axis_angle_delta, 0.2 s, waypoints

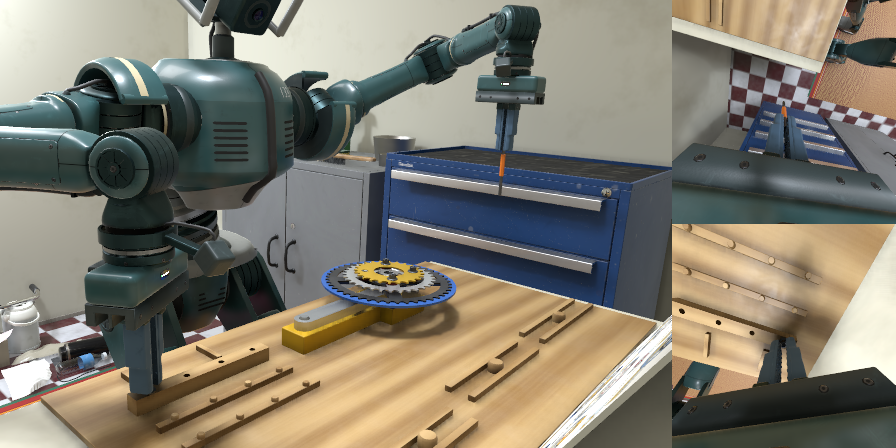R 404 -384 41, 1 0 -100, 53 -85 0, 9. L 408 346 233, 0 0 -100, -100 -3 0, 4. Base. Camera 875 -647 321, -64 73 -23, 75 67 4

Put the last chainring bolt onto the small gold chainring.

right position: 0.0 0.0 0.0; gripper: 0.0
left position: 0.0 0.0 0.0; gripper: 0.0
base: 0.0 0.0 0.0
